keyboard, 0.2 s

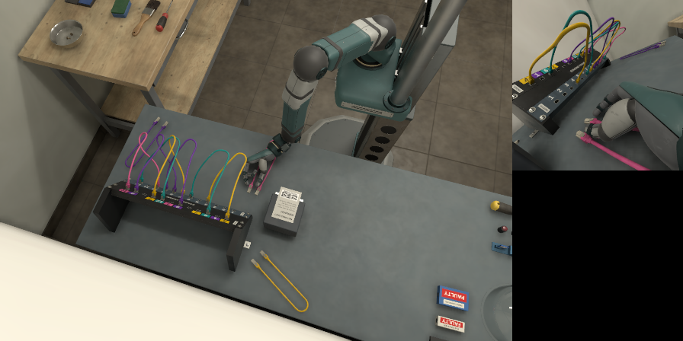R -79 1233 453, -18 35 -92, -98 0 19, 11, tips 16 29 125, 16 65 126, 6 43 74. Base. Camera 2090, -5 93 38, 100 5 0

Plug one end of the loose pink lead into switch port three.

> f5 s1
